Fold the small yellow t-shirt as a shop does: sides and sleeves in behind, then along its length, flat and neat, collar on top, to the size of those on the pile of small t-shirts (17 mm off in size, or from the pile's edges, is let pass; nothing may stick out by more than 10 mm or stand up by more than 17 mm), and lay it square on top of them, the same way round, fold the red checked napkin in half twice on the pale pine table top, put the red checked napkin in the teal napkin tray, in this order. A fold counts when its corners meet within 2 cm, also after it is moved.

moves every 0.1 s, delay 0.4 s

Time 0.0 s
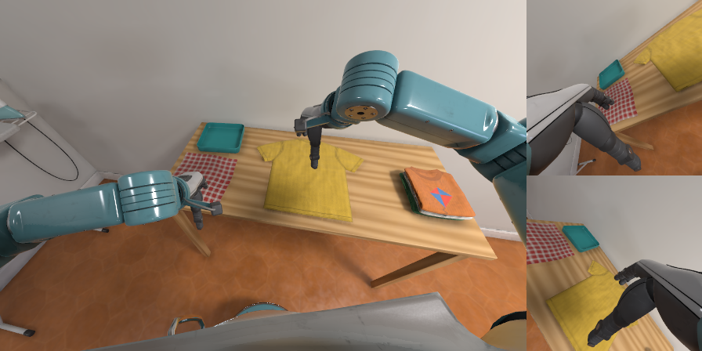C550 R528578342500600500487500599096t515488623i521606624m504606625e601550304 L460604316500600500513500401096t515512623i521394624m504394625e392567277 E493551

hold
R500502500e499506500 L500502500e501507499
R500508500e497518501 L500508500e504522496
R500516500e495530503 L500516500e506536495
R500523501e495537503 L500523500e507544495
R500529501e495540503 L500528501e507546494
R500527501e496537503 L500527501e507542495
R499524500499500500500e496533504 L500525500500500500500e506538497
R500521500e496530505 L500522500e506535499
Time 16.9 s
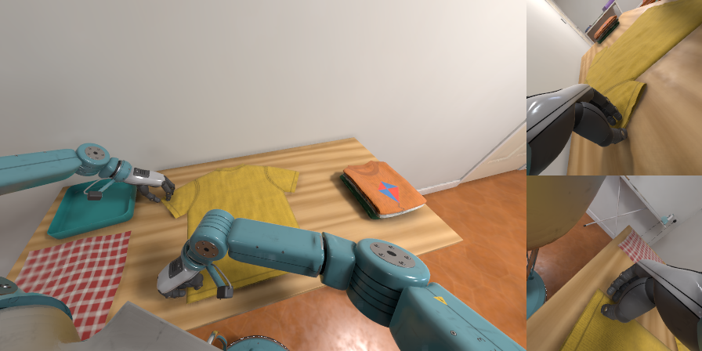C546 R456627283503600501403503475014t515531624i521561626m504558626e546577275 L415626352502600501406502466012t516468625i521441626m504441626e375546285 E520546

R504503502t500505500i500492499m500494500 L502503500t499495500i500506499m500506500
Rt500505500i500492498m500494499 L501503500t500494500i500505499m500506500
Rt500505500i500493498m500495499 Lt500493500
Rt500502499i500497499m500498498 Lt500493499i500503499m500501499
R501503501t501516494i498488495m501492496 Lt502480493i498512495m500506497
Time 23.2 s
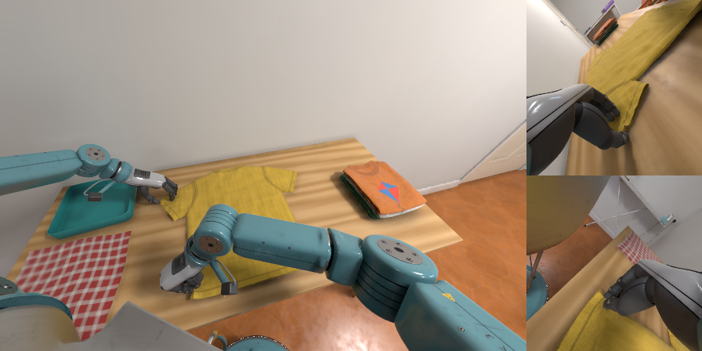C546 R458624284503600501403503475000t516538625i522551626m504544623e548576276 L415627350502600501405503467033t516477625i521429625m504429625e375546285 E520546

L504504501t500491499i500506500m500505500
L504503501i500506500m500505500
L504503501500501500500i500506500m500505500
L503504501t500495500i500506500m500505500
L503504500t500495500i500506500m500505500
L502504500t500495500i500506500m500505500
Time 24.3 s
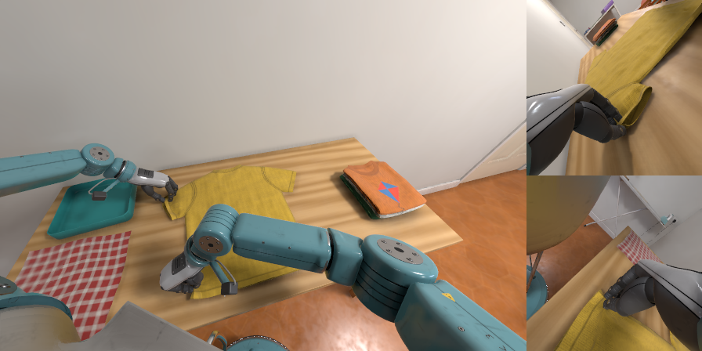C546 R458624284503600501403503475000t516538625i522551626m504544623e548576276 L418626351503600501405503468005t516464625i521445626m504444625e375548285 E520546

Lt500490497i499506498m500503499
Lt502475490i498516493m501507495
Lt504461481i497525488m501511493
L500504499t505456476i496528485m501513492
hold
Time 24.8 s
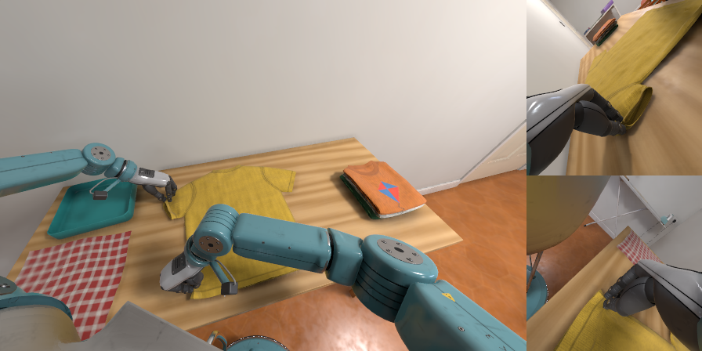C546 R458624284503600501403503475000t516538625i522551626m504544623e548576276 L418626351502600501405503468000t516463626i522448626m504449626e375548285 E520546

hold
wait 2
R501497501500500502500 L501494500499499502500
R501493501499499503500 L503484501498499503500
R503491501499499504500 L505477502498500504500
R504492501499500504500 L507477502498500504500
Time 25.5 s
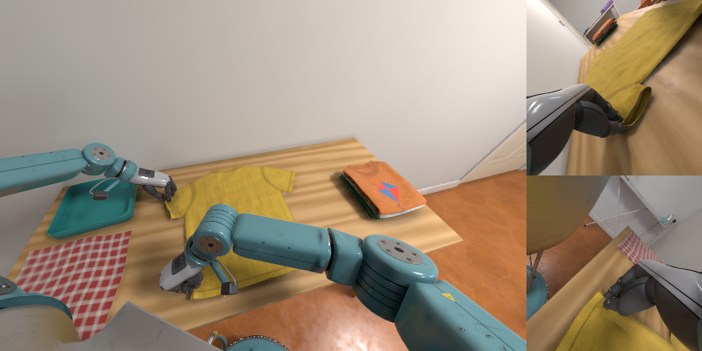C546 R458624284503600501403503475000t516538625i522551626m504544623e548576276 L418626351502600501405502468000t515461626i522449626m504451625e375548285 E520546

R504493501499500504500 L509478503499500504500
R505493501499500504500 L511478504499500503500
R506492502499500504500 L514479504498500503500
R507493502498500504500 L516480504498500504500
R508494503498500504500 L517482505499500504500
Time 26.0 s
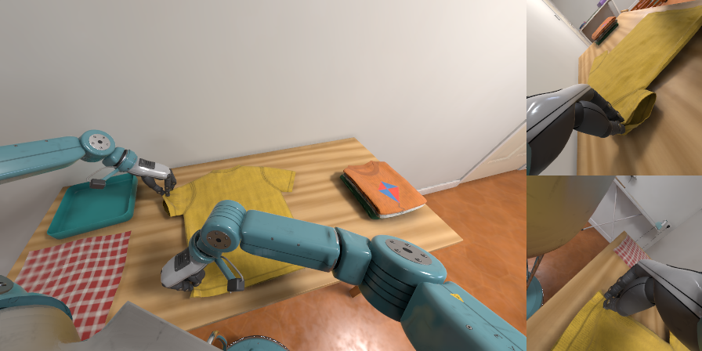C546 R459620284497600499403497474000t516538625i522551626m504544623e552576276 L421616352495600498406495468000t515461626i522450626m504451624e375544285 E520546

R508494502499500505500 L519483506499500504500
R509495503499500504500e514500500 L521485507499500504500
R509495503499499504500e514497502 L522486507498500504500
R510496503499499504500e515496501 L523488507498500504500
R511497503499500504500e515497500 L524489507499500504500
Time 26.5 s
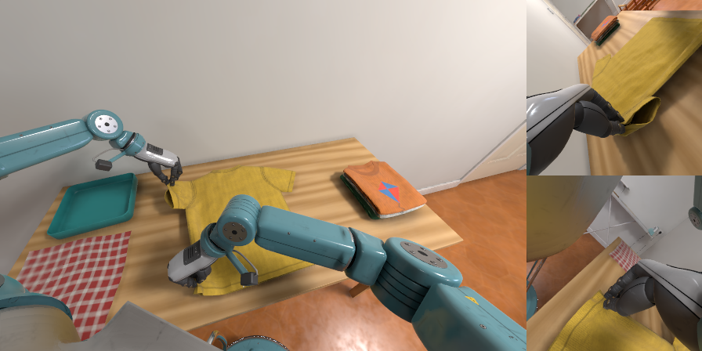C546 R463616285488599497404488474000t516539625i522551626m504544623e558578275 L430605354488599495406487468000t515461626i522450626m504451625e378549289 E520546

R511498503498500504500e515497499 L525491508499500504500
R512498504498500504500e515498499 L526494508499500504500
R512499504499500504500e515498499 L527496509499500504500
R512499504499500504500e515499498 L527497508499500504500
R512500503499500504500e513501496 L528499508499500504500
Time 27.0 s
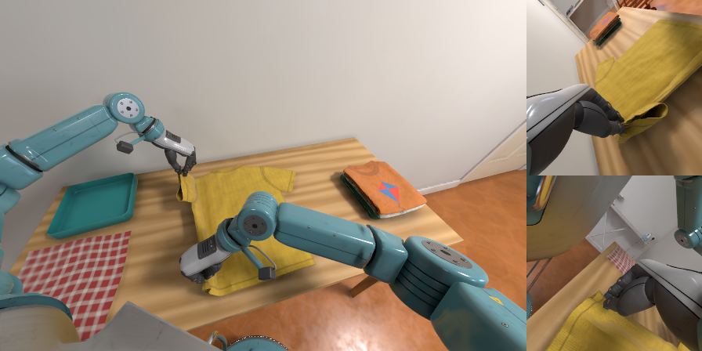C546 R467614287482598495405481474000t515539625i522551626m504544623e565576275 L441600358481598493407480468000t515461626i522450626m504451625e386557299 E520546

R511501503499500504500e512504494 L527501508499500504500
R511502503499500504500 L527503508498500504500
R512503504499500504500 L526505508498500504500
R511504504498499504500 L526507508499500504500
R511505504498499504500 L525509508500500504500
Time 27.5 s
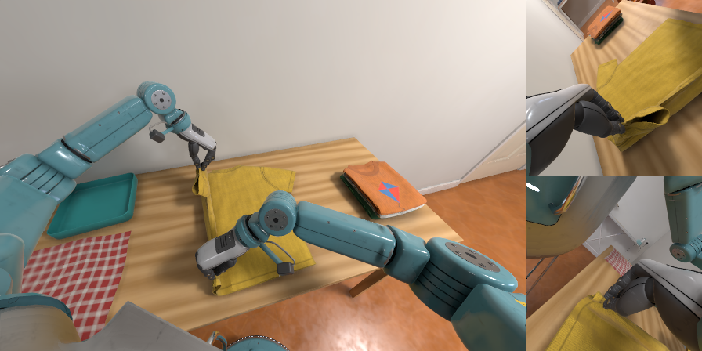C546 R474614289474596493407473475000t515539625i522551626m504544623e573576273 L456599362474596491409472469000t515461626i522450626m504451625e400562309 E520546

R510504503499500504500 L524511507499500504500
R509505503499500504500 L521511506499500503500
R506503502 L513507504500500502500
R502501501500500501500
R500500500 L500501500500500500500
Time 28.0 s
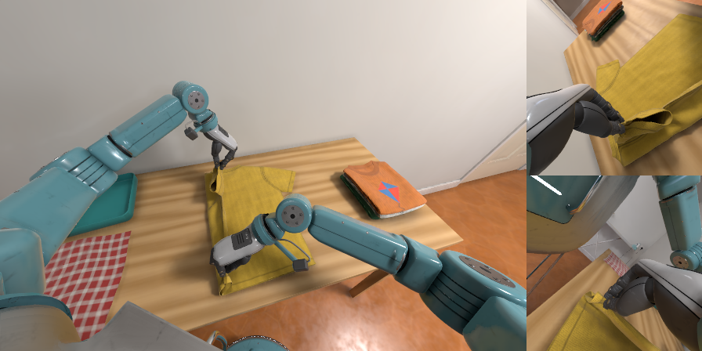C546 R479616290467594491410465475000t515539625i522551626m504544623e578580269 L469603366467593488412464470000t515461626i522450626m504451625e414564317 E520546

hold
L500500500
hold
hold
hold
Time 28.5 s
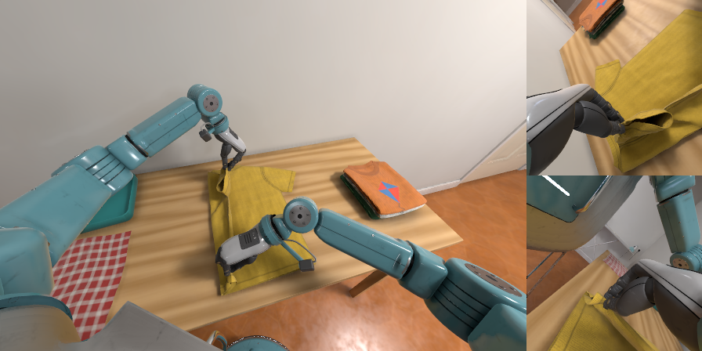C546 R480616291465593490410464475000t515539625i522551626m504544623e579581268 L471604367465593488412463470000t515461626i522450626m504451625e418565318 E520546

hold
R497499499500500498500 L494498498500500498500
R495498498501500496500 L488495496501500497500
R493497498501501496500 L484494496501500496500
R494497498501501496500 L485493496502500496500
R494498498501500496500 L486494495501500495500
R494498497501500496500 L485493495501501496500
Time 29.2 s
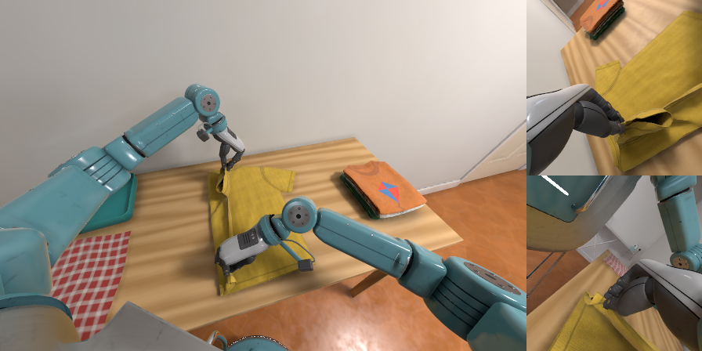C546 R479616290468594491409467475000t515539625i522551626m504544623e578580269 L468603366468594489411466469000t515461626i522450626m504451625e415565317 E520546

R494498498501500496500 L485494496501501496500
R494497498501500495500 L486493496502500496500
R494498498501501495500 L485494495501500496500
R493498498502501496500 L485494496501500495500
R493498497501500496500 L485497496501500496500
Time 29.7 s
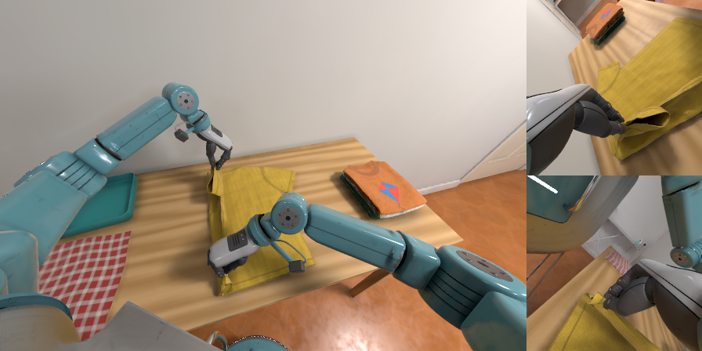C546 R476615289475597493407474475000t515539625i522551626m504544623e575577272 L461600364476597492408474469000t515461626i522450626m504451624e405564312 E520546

R492499497501500496500 L485499496501500497500
R491500497501500497500 L485500495501500497500
R491500498501500497500 L484500495501500496500
R491500498501500497500 L484500495501500496500
R491500497501500496500 L485500495501500497500
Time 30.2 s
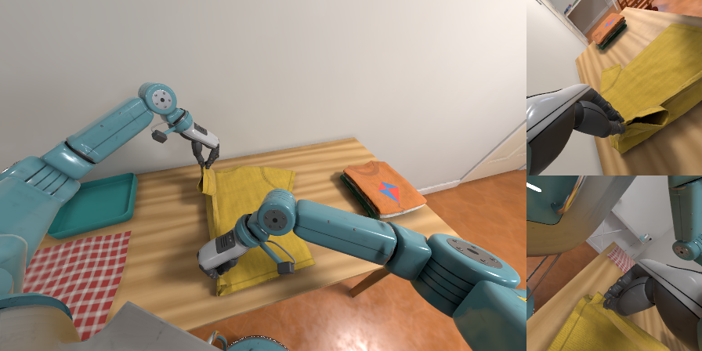C546 R473614288482598495405482475000t515539625i522551626m504544624e571574276 L454598362482598494407481469000t515461626i522450626m504451624e396562306 E520546

R491501497501500496500e489492506 L485500496501500497500
R492500498501500497500 L486500496501500497500
R495500499 L491500497
R499500499 L497500499500500499500
hold
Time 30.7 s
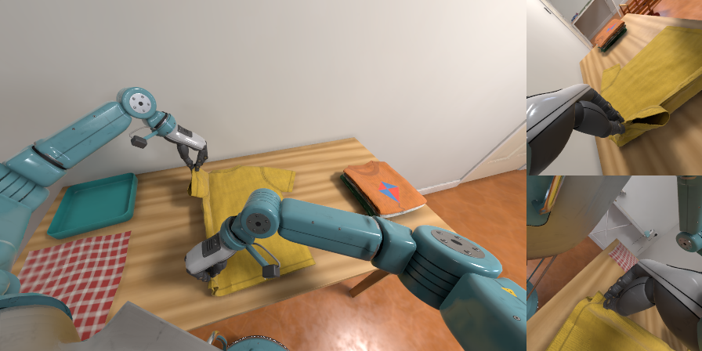C546 R468614287489599497404489475000t515539625i522551626m504544623e565571278 L445598359489599496406488468000t515461626i522450626m504451624e388559299 E520546

R500500500 L500500500
hold
hold
hold
hold
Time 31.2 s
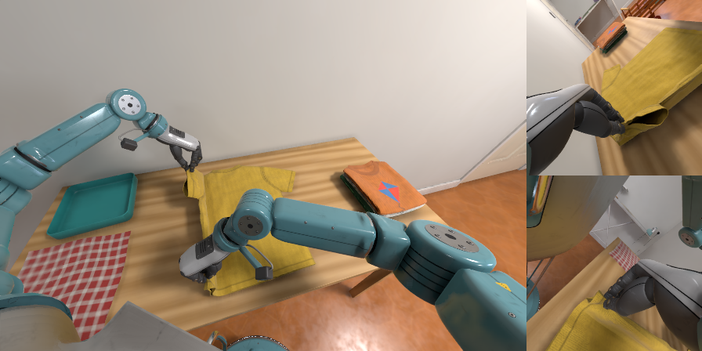C546 R467614287490599497404489475000t515539625i522551626m504544623e564570279 L444598359490599496406490468000t515461626i522450626m504451624e386558297 E520546

R503499501500500501500 L505498502500500501500
R507499502499500502500 L510497503499500502500
R510499503499500503500 L513496504499500503500
R509498503499499503500 L513496503499499504500
R508498503499499503500 L512496503
R508499503499500503500 L512497504499500503500
R507501502499500503500 L512501504499500504500
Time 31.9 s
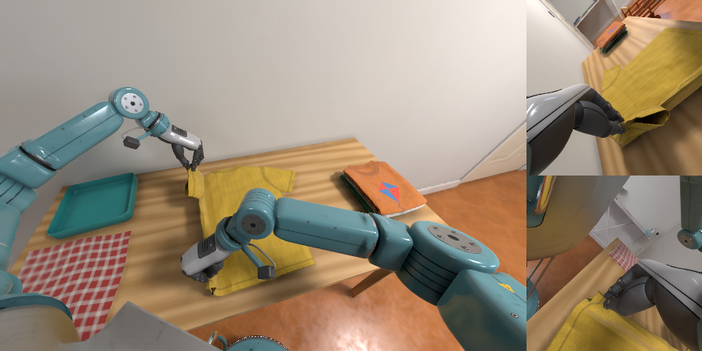C546 R469614287488599497404488475000t515539625i522551626m504544623e566571278 L446597359488599495406487469000t515461626i522450626m504451624e389560300 E520546

R506503502499500503500 L512505504499500504500
R505504501499500504500 L511508503499500503500
R505504502499500504500 L511509503499500503500
R505503502499500504500 L511510503499500504500
R505504502499500504500 L511508504499500504500
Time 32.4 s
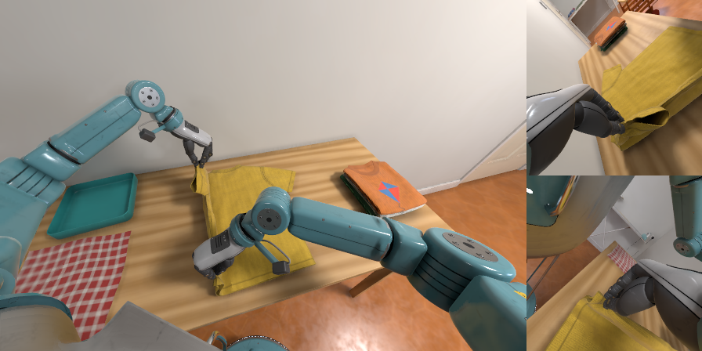C546 R473613288482598495405482474000t515539625i522551626m504544623e571573276 L452596361482598494407481468000t515461626i522450626m504451624e396562306 E520546

R505504501499500504500 L510508503499500504500
R505504501499500503500 L511509503499500504500
R505503501499500503500 L511509503499500503500
R505503502499500503500 L510508504499500503500
R503502501 L506505502
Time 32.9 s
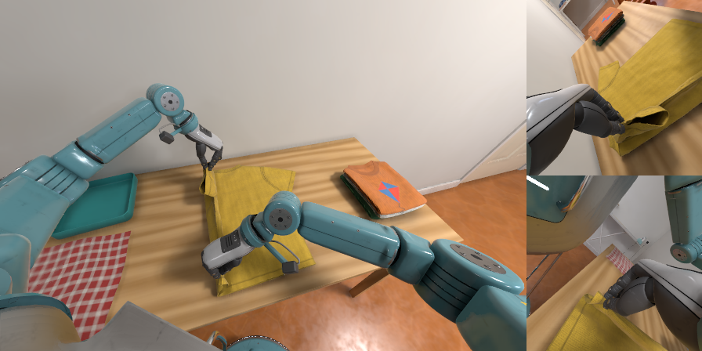C546 R475615289475597493407474475000t515539625i522551626m504544623e574577272 L458601363476597492409474469000t515461626i522450626m504451624e402564310 E520546

R501501500500500501500
hold
hold
hold
hold
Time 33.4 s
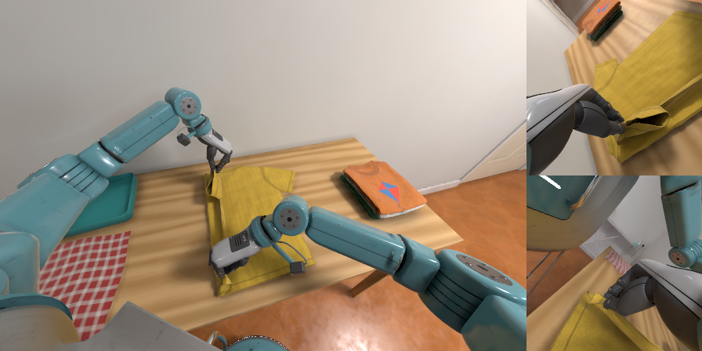C546 R477617290471595492408470475000t515539625i522551626m504544623e576579270 L462604364471595490410469469000t515461626i522450626m504451624e407566313 E520546

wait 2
R501502500499500501500 L504504502499500502500
R503503501499500502500 L508508503499500503500
R504504502499500503500 L510510503499500503500
R504504502499500503500 L510510502499500503500
R504504501499500503500 L510510503499500503500
